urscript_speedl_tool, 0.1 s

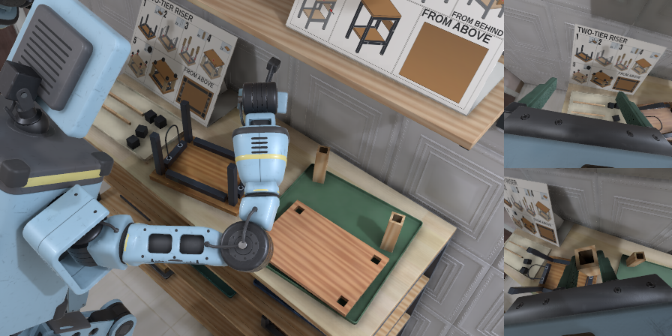R 41 856 992, 8 69 72, 99 0 -11, 33. L -491 807 1326, 51 65 57, 74 1 -68, 110. Base. Camera 1158, 1 74 67, 100 -1 0

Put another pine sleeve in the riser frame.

speedl(in_tool([0.108, -0.243, 0.025, -0.23, -0.02, 0.25]), a=5) # right
rq_move(255) # right
speedl(in_tool([0.000, 0.000, 0.000, 0.00, 0.00, 0.00]), a=5) # left
rq_move(0) # left
set_base([0.000, 0.000, 0.00])
